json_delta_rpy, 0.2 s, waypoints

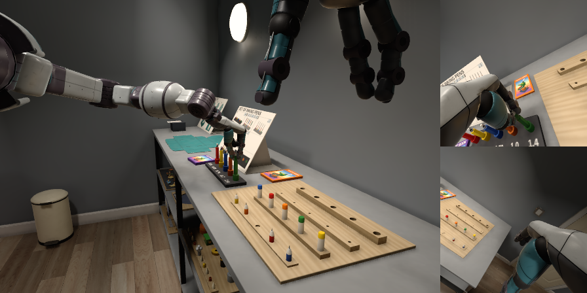R 546 -408 406, 0 0 -100, 100 0 0, 119, tips 21 -14 152, 30 130 154, 6 130 155. L 772 315 125, 10 4 -99, -98 -19 -10, 0, tips 12 -48 153, 33 -64 155, 9 -56 87. Base. Camera 323 -657 415, 36 90 -23, 93 -37 -2

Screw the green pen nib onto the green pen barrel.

{"right": {"position": {"x": 0.1, "y": 0.2, "z": 0.0}}, "left": {"position": {"x": 0.1, "y": 0.3, "z": -0.5}, "thumb": {"thumb_x": -4.1, "thumb_y": 2.7, "thumb_z": 0.1}, "index": {"index_x": 3.6, "index_y": -2.7, "index_z": 0.0}, "middle": {"middle_x": 0.0, "middle_y": 0.0, "middle_z": -0.3}}, "base": {"forward": 0.1, "left": 0.2, "turn_left": 0.0}}
